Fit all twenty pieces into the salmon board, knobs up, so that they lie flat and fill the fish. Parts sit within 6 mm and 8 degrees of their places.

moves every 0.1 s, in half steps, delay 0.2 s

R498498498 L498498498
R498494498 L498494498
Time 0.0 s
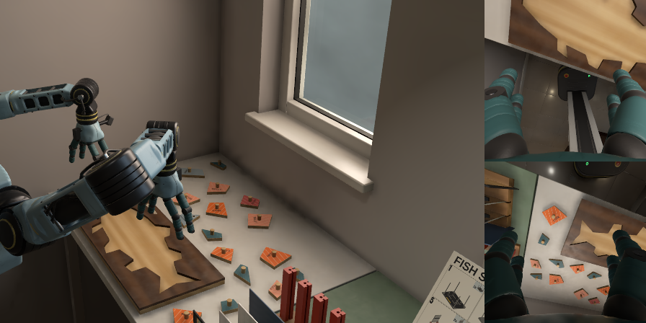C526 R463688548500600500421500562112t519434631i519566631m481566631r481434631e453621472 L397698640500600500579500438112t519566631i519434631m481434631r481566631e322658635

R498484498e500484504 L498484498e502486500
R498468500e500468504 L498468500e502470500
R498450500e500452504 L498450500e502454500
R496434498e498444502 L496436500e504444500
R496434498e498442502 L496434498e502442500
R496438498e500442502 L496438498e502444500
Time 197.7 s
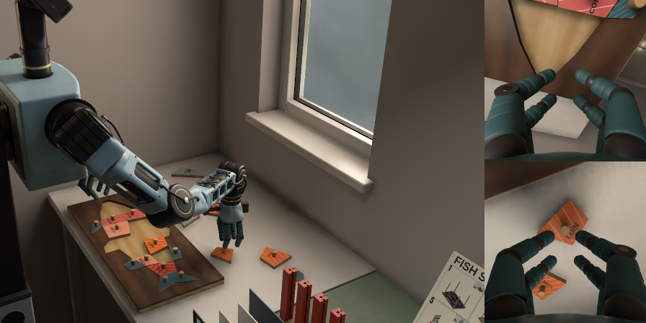C526 R501748619500600500473500596024t519480631i519520631m481520631r481481631e465681552 L391742675500600500436500423023t519520631i519481631m481481631r481519631e317680653

R500516498
R500532498
R500540498
R500536498t500504500i500495500m500495500r500505500
R500522498
Rt500504500r500505500
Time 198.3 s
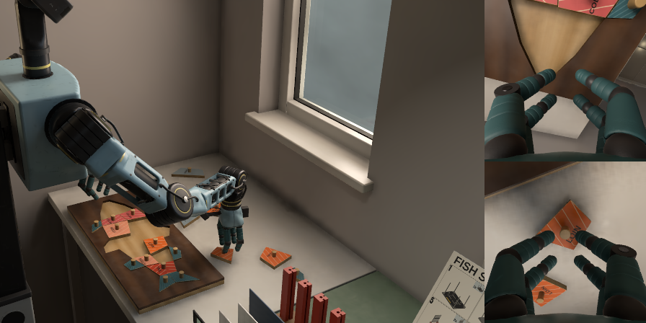C526 R501753619500600500473500596023t519481631i519519631m481519631r481481631e464681554 L391742675500600500436500423023t519520631i519481631m481481631r481519631e317680653

Rt500504500i500495500m500495500r500505500
Rt500504500i500495500m500495500r500505500
Rt500504500r500505500
Rt500499500i500501500m500495500r500505500
Rt500499500i500501500m500495500r500505500
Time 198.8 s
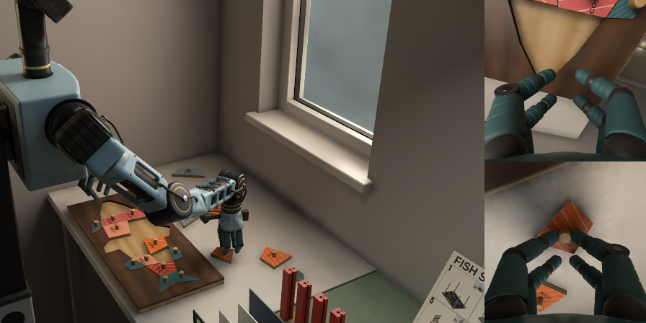C526 R501755619500600500473500596011t519486631i519513631m481512631r481489631e464681554 L391742675500600500436500423023t519520631i519481631m481481631r481519631e317680653

R498500498r500505500
Rm500495500r500504500
Rt500503500i500495499m500497499r500503499
Rt500506498i500490496m500492496r500508496
Rt500505500i500494500m500497500r500503500
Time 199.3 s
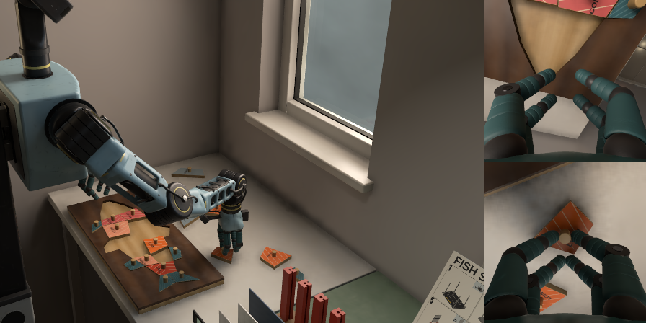C526 R501755619500600500473500596012t519486631i519514631m481507631r481493632e464681554 L391742675500600500436500423023t519520631i519481631m481481631r481519631e317680653

Rt500502499i500497499m500496498r500505498
Rt500505498i500492497m500491496r500509496
Rt500508496i500487494m500486493r500514493
R500494498
R500472498500498500500i500487494r500514493
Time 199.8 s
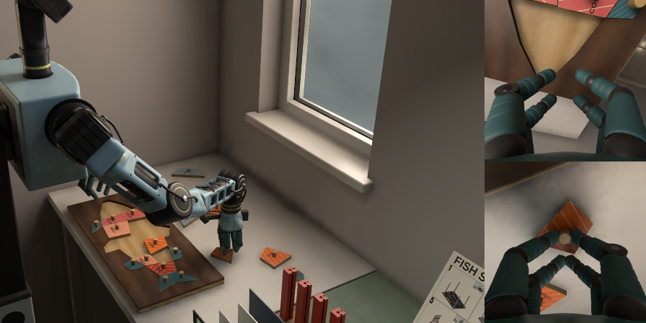C526 R501755619500600500473500596008t519488631i519512631m481506631r481495631e464681554 L391742675500600500436500423023t519520631i519481631m481481631r481519631e317680653

R498448498500496500500
R490436498500488500500
R482436498500476500500
R470452496498460500500
R458466497498444500500
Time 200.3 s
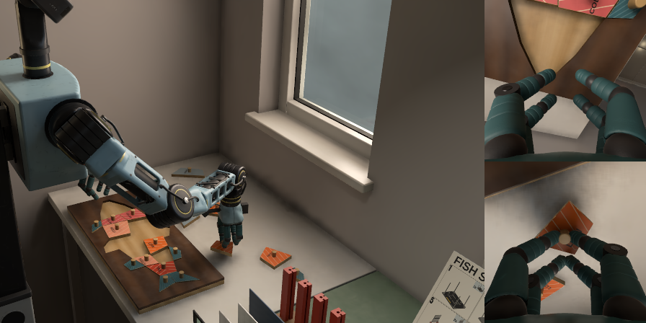C526 R500746619500600501468499595007t519488630i519511631m481506631r481495631e465681551 L391742675500600500436500423023t519520631i519481631m481481631r481519631e317680653

R446482497498426500500
R436490497500414500500
R430496495500408502500
R426498495500406502500
R424500491498404502500
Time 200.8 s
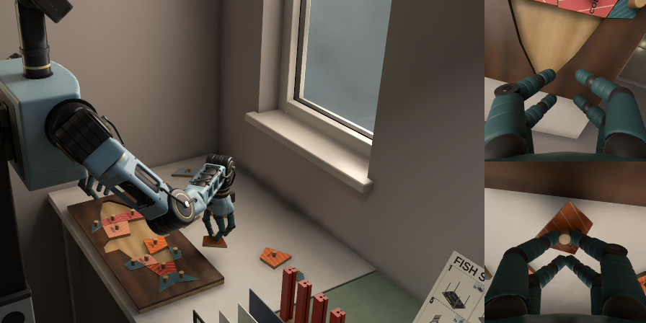C526 R490742619501600500428500569007t519488630i519511631m481506631r481495631e465682546 L391742675500600500436500423023t519520631i519481631m481481631r481519631e317680653

R424500491500404500500
R424500487500404502500
R422500487500404502500
R422500483498404502500
R422500483500402500500
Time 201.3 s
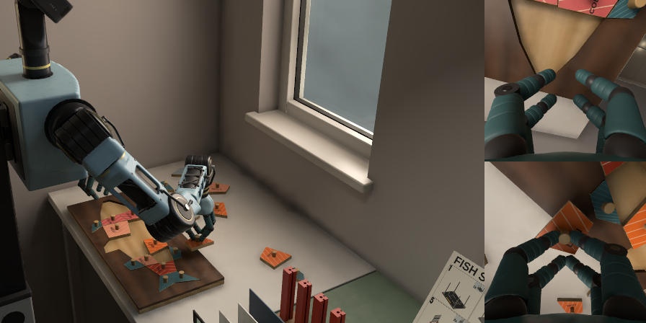C526 R475742617501600500401501511007t519488630i519511631m481506631r481495631e466682541 L391742675500600500436500423023t519520631i519481631m481481631r481519631e317680653

R424498479500404500500
R424498479500404502500
R424500475498404502500
R426500475498406502500
R434500475498412500500
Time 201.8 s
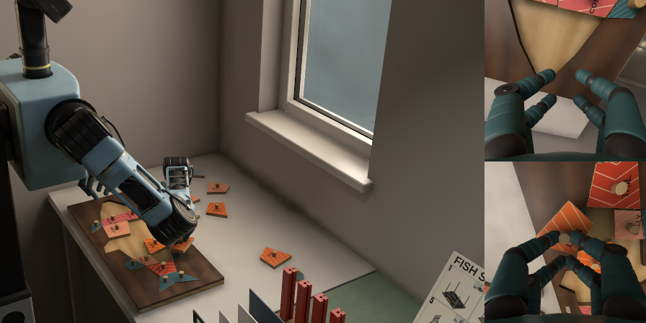C526 R460742614500600501415501447007t519488630i519511631m481506631r481495631e468681537 L391742675500600500436500423023t519520631i519481631m481481631r481519631e318680653

R444500477500424500500
R456502481500440500500
R466506486500456502500
R478520490500472502500
R488532494500482502500
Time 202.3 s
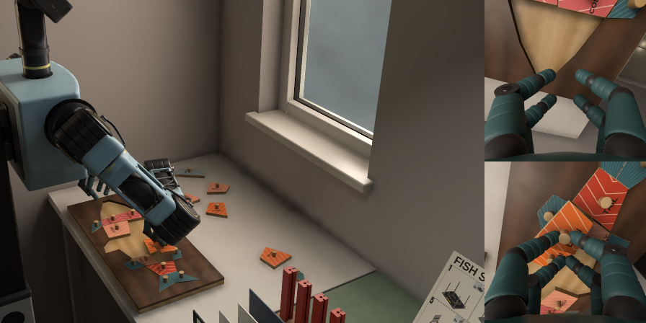C526 R449742610501600500451501413007t519488630i519511631m481506631r481495631e469680536 L391742675500600500436500423023t519520631i519481631m481481631r481519631e318680653

R494530494
R498518496500496500500
hold
hold
R498500498
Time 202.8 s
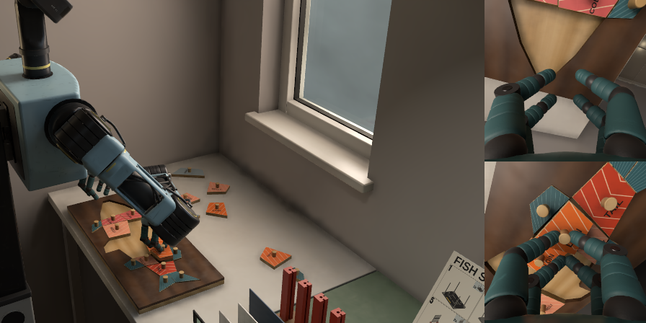C526 R448747609500600500458500409007t519488630i519511631m481506631r481495631e469680536 L391742675500600500436500423023t519520631i519481631m481481631r481519631e318680653

hold
R498500498500502500500
R498498500500504500500
R498498500500508500500
R498502500
R500508498
R500516498
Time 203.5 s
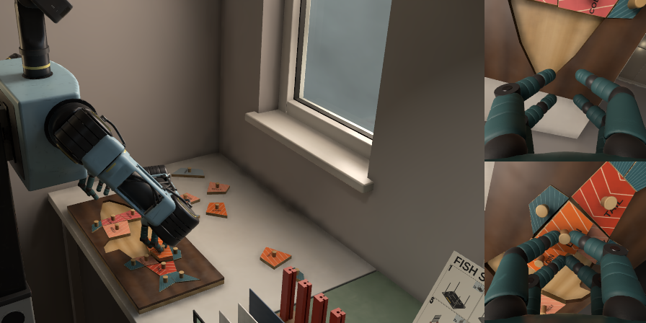C526 R448747609500600500456500410007t519488630i519511631m481506631r481495631e468681536 L391742675500600500436500423023t519520631i519481631m481481631r481519631e318680653

R500520498
R498520498
R498516498
hold
hold
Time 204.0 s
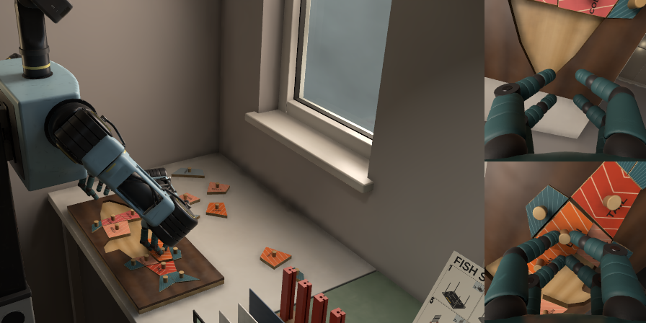C526 R448750609500600500455500411007t519488630i519511631m481506631r481495631e468681537 L391742675500600500436500423023t519520631i519481631m481481631r481519631e318680653

hold
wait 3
R502500496
hold
hold
hold
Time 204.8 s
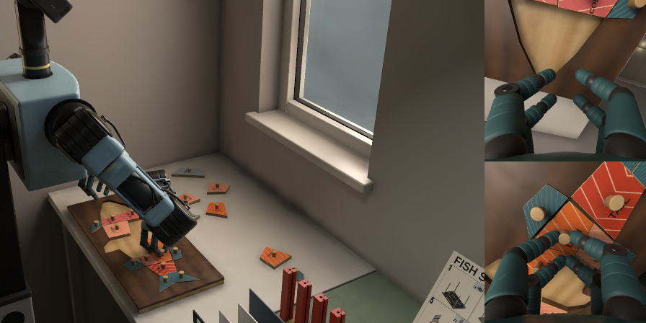C526 R448751609500600500455500411007t519488630i519511631m481506631r481495631e467682537 L391742675500600500436500423023t519520631i519481631m481481631r481519631e318680653

hold
Rt500504499i500494498m500493497r500507497 L518506496
Rt500499500i500499500m500501500r500501500 L542514493500498500500
Rt500498500i500502500m500502500r500498500 L574514489500494500500
Rt500496500i500504500m500504500r500496500 L602508487500492500500
Rt500492500i500509500m500511500r500486500 L626502484500490500500
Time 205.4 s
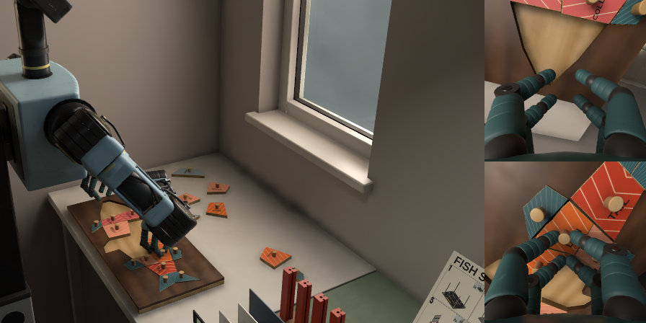C526 R448751609500600500455500411010t519486631i519512631m481508631r481494631e468681537 L396744674500600500437500423023t519520631i519481631m481481631r481519631e322683654

R500496498t500492500m500511500r500486500 L644498482500490498500
R500474496t500497500i500505500m500510500r500486500 L654496482500490498500
R502452492t500501500i500501500m500506500 L658496480502490498500
R506444478m500502500r500498500 L658496480502488498500
R512454460r500501500e514488460 L656496480502488498500
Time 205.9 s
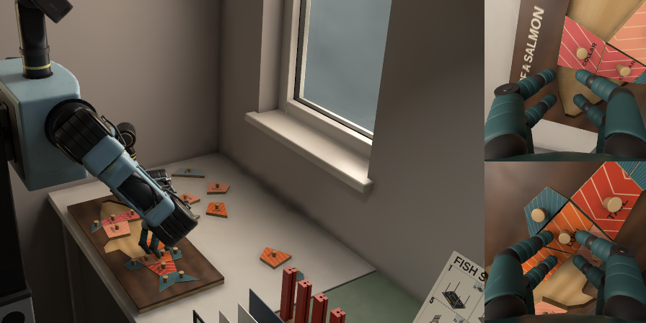C526 R448748609500600500455500411025t519479631i519520631m481519631r481479631e468681536 L423745672499600500442499418023t519520631i519481631m481481631r481519631e348693656

R523472432r500502500 L648494480500490498500
R533486404 L636496480500492498500
R544496375 L614504485500492498500
R550498357 L592514487
R554500345 L564520491502496496500
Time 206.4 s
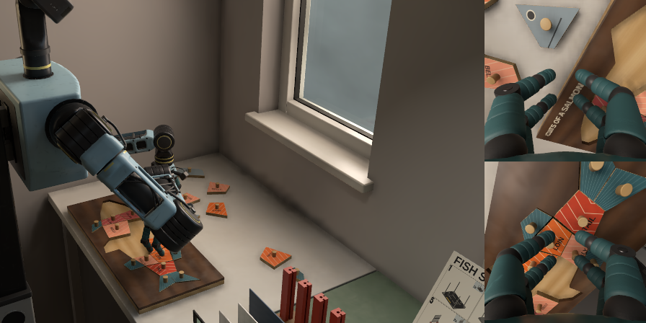C526 R453742596500600501455501411023t519481631i519520631m481520631r481480631e472676522 L451744669499600500448499415023t519520631i519481631m481481631r481519631e377692654

R554498343 L540520494502496496500
R552498349 L520514498
R548498361
R541498384 L500502500
R531498408
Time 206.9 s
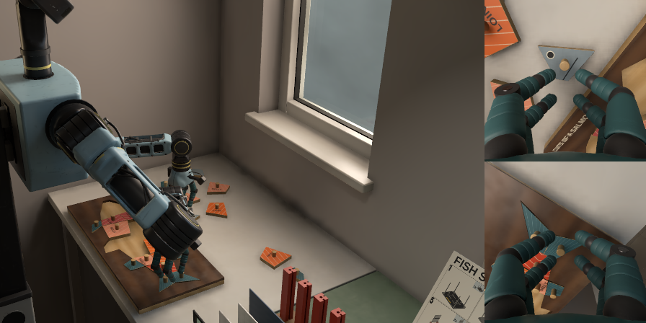C526 R464742566500600501455501411023t519481631i519520631m481520631r481480631e472659495 L461748668500600500450500413023t519520631i519481631m481481631r481519631e385689653

R521498434
R513500456
R508500476
hold
hold
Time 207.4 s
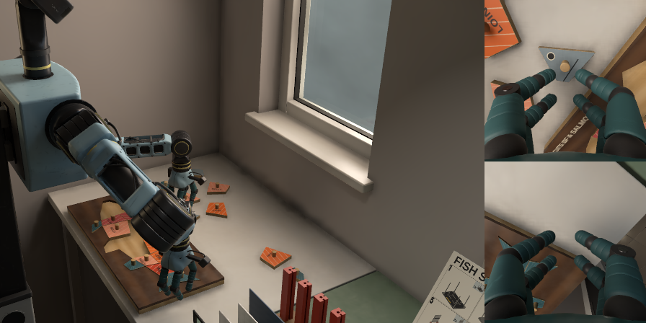C526 R469742553500600500455500411023t519481631i519520631m481520631r481480631e469649486 L461748668500600500450500413023t519520631i519481631m481481631r481519631e385689653

R498498500
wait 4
R496498502 L496500502
R494498502
hold
R496498502
hold
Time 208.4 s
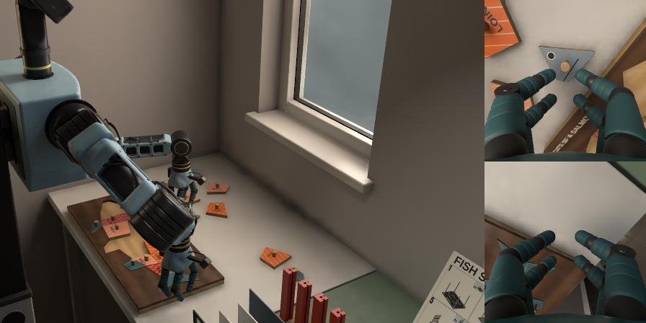C526 R469742552500600500455500411023t519481631i519520631m481520631r481480631e469649486 L461748668500600500450500413023t519520631i519481631m481481631r481519631e385689653

hold
L498516500
L500530500498500500500
L500540498
L498536500t500496500i500504500m500504500r500496500
L498524500
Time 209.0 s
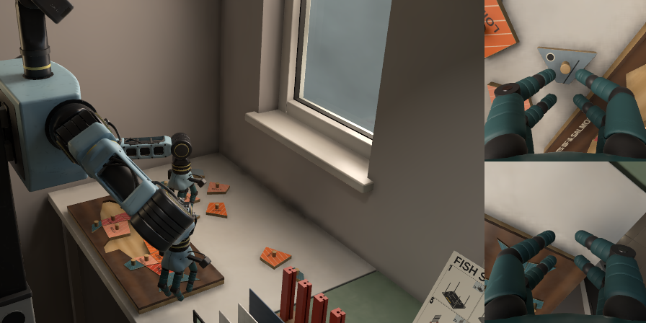C526 R469742553500600500455500411023t519481631i519520631m481520631r481480631e469649486 L461751668500600500450500413023t519520631i519481631m481481631r481519631e386689652

Lt500496500i500504500
Lt500496500i500504500m500504500r500496500
Lt500496500i500504500m500504500
Lt500496500i500504500r500496500
Lt500500501i500499500m500504500
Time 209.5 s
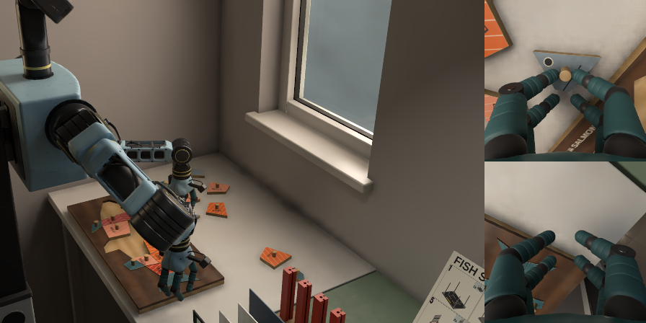C526 R469742553500600500455500411023t519481631i519520631m481520631r481480631e469649486 L461755668500600500450500413012t519514631i519486631m481486631r481514630e386689652

Lt500501500i500499500m500504501r500496501
hold
Lm500504500r500496500
Lm500505500r500495500
Lt500498499i500502499m500502499r500498499
Lt500495498i500507497m500506497r500494497
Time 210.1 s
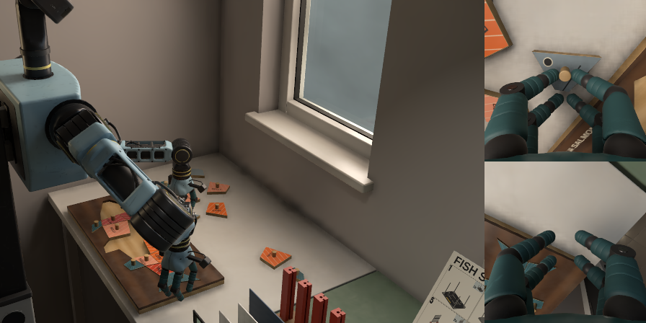C526 R469742553500600500455500411023t519481631i519520631m481520631r481480631e469649486 L461755668500600500450500413013t519514631i519485631m481492631r481509631e386689652

Lt500495500i500505500m500503500r500497500
Lt500500501i500501500m500502499r500498499
Lt500497499i500506498m500507497r500493497
Lt500494497i500511495m500512494r500488494
Lt500493496i500512495m500513494r500487494
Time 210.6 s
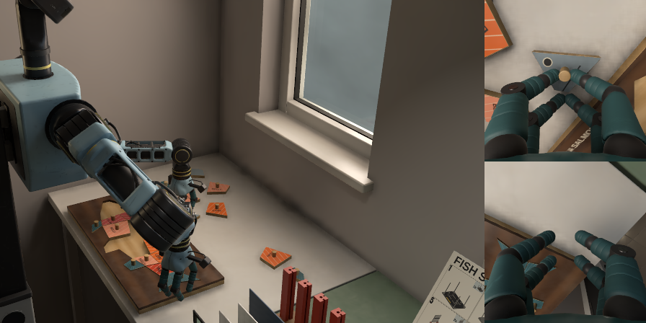C526 R469742553500600500455500411023t519481631i519520631m481520631r481480631e469649486 L461755668500600500450500413010t519513631i519486631m481493631r481507631e386689652

L498494500t500492497i500512495m500513494r500487494
L496472500t500493497
L492448502500502500500
L478436504
L458438509500506500500
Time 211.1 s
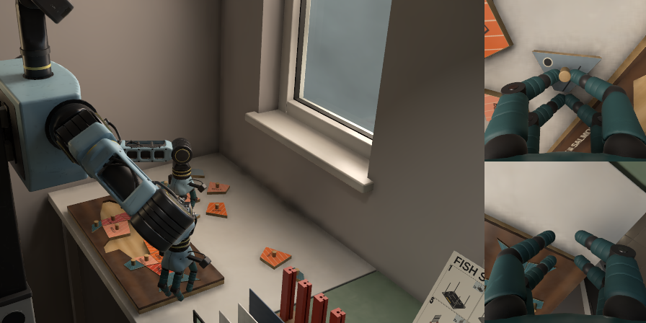C526 R469742553500600500455500411023t519481631i519520631m481520631r481480631e469649486 L461753668500600500450500413008t519511630i519488630m481494631r481506630e386689652

L428452515500510500500
L404466521500514500500
L376482527500518502500
L356492532500520502500
L342498534500522502500
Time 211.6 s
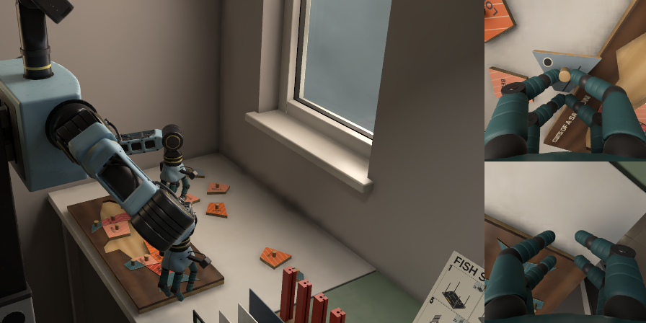C526 R469742553500600500455500411023t519481631i519520631m481520631r481480631e469649486 L450743670501600500446501416007t519511630i519488630m481494631r481506630e372693655

L338500536500522502500
L336500536500522502500
L340500536500522502500
L352498532500520502500
L372498528500518502500
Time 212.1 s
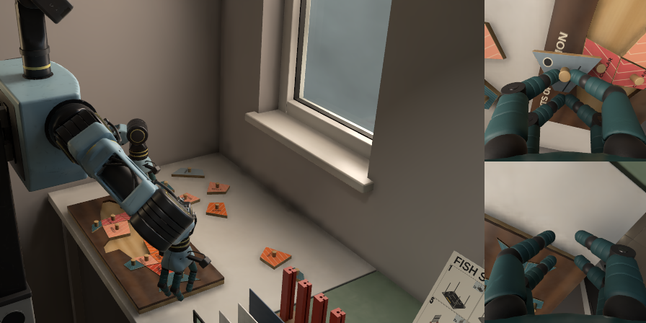C526 R469742553500600500455500411023t519481631i519520631m481520631r481480631e469649486 L420742677501600500434501425007t519511630i519488630m481494631r481506630e342691658

L400500521500516502500
L424506515
L450520509500508502500
L470534504
L484530502
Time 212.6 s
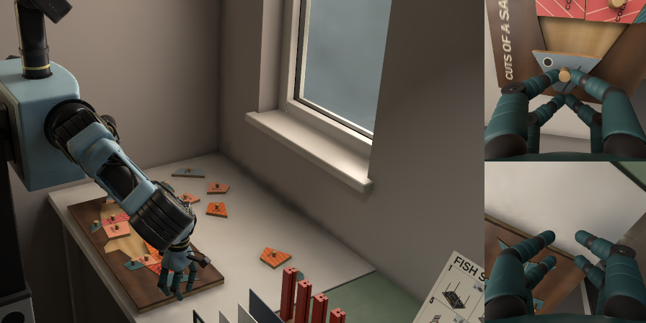C526 R469742553500600500455500411023t519481631i519520631m481520631r481480631e469649486 L399742681501600500426501432007t519511630i519488630m481494631r481506630e324683659

L492520500
hold
hold
hold
hold
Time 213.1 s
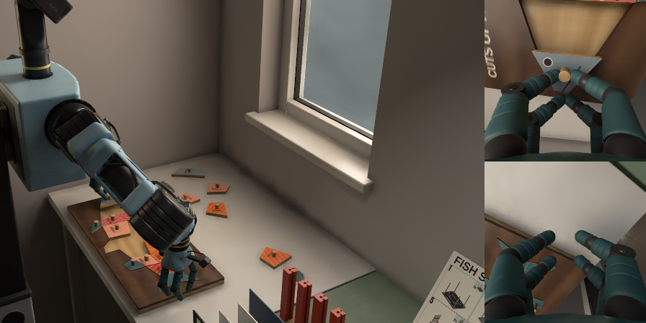C526 R469742553500600500455500411023t519481631i519520631m481520631r481480631e469649486 L396747682500600500425500433007t519511630i519488630m481494631r481506630e324683658

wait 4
L500500498500498500500
hold
L500504496500496500500
L500510498
L498516498
L498522500
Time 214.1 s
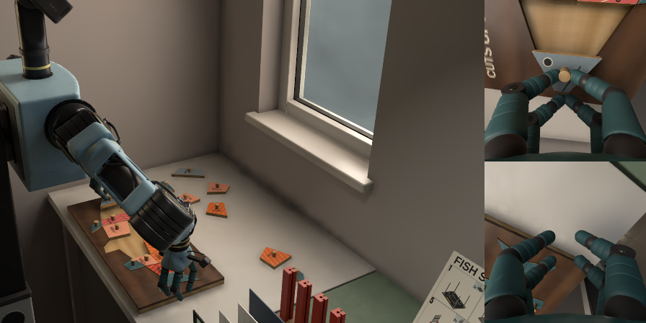C526 R469742553500600500455500411023t519481631i519520631m481520631r481480631e469649486 L396748681500600500427500432007t519511630i519488630m481494631r481506630e324683658

L496520500
L496516504
hold
hold
hold
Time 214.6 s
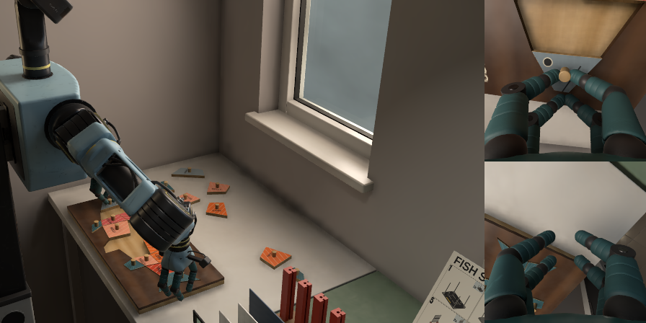C526 R469742553500600500455500411023t519481631i519520631m481520631r481480631e469649486 L396751682500600500427500432007t519511630i519488630m481494631r481506630e325684657

hold
Lt500497499i500506498m500507497r500494497
Lt500501500i500499500m500501500r500501500
Lt500502500i500498500m500498500r500502500
Lt500504500i500496500m500496500r500504500
Lt500508500i500492500m500488500r500511500
Lt500509500i500490500m500488500r500511500
Lt500509501i500490501
Lt500507501i500492501
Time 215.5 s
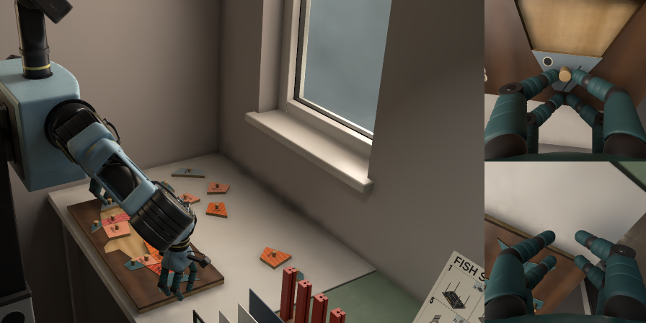C526 R469742553500600500455500411023t519481631i519520631m481520631r481480631e469649486 L396751682500600500427500432018t519517630i519483630m481488631r481513631e324684657

L498486500t500501501i500499501
L500462500t500498500i500505499m500504499r500496499
L506450506500494500500t500493498i500511497m500510497r500491497
L518456516498486500500t500491498i500514496m500513496r500487496
L534474534498472500500t500499500i500501500m500499500r500501500
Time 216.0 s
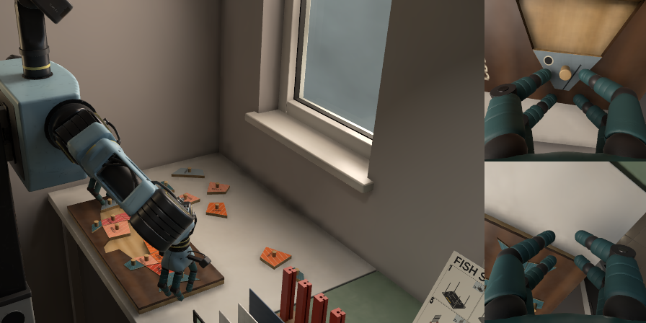C526 R469742553500600500455500411023t519481631i519520631m481520631r481480631e469649486 L396748682500600500427500432028t519522631i519478631m481482631r481518631e324683658

L555488551500458500500i500496502m500492502r500508502
L575496569500442500500
L591498585500430500500t500501501
L603498595500422500500
L611498597502418500500
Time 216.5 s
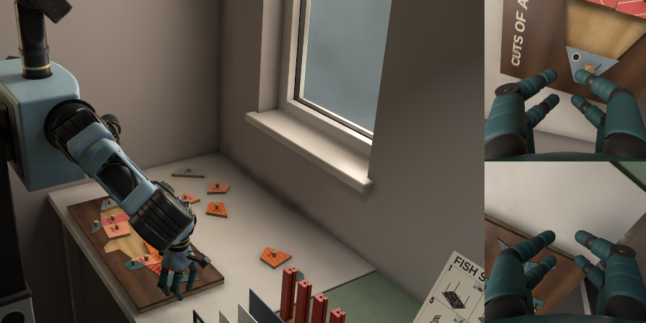C526 R469742553500600500455500411023t519481631i519520631m481520631r481480631e469649486 L405744691500600499446499416022t519520630i519481631m481482631r481518630e338688661

L611498595502418500500
L605498589502424500500
L593502579504432500500
L577512565504444498500
L559518547504458498500
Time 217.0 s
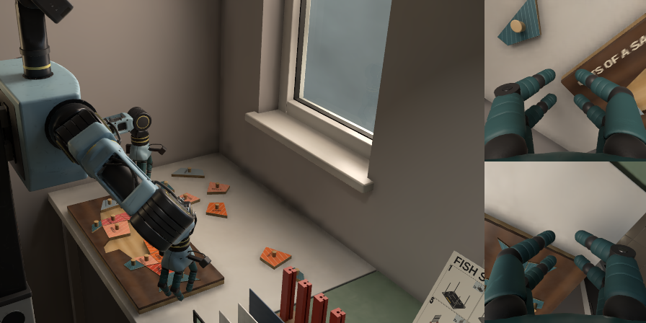C526 R469742553500600500455500411023t519481631i519520631m481520631r481480631e469649486 L426744709499600498496498400023t519519631i519480631m481481631r481520631e366688667

L538518532504470498500
L522514520
L510508510
L504504504502496500500
hold
